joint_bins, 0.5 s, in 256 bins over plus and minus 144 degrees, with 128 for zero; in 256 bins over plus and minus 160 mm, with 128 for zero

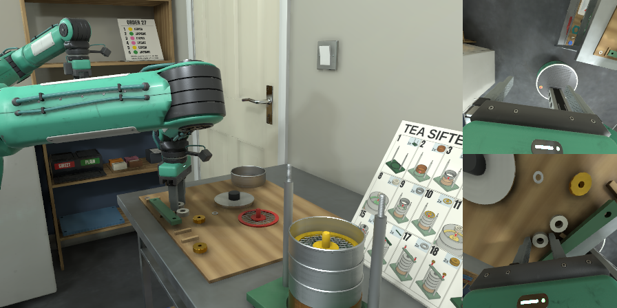R joints 98 29 -111 108 -89 71 122, 530 -91 21, 0 0 -100, -71 -71 -1, 39. L joints 113 69 -83 129 115 -107 64, 389 309 274, 0 0 -100, 0 -100 0, 110. Torso joints 547. Base. Camera 164 -1005 419, 49 83 -26, 86 -51 -2

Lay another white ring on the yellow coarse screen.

129 128 129 129 129 129 128 1 128 128 128 128 128 128 128 255 128 128 128 128
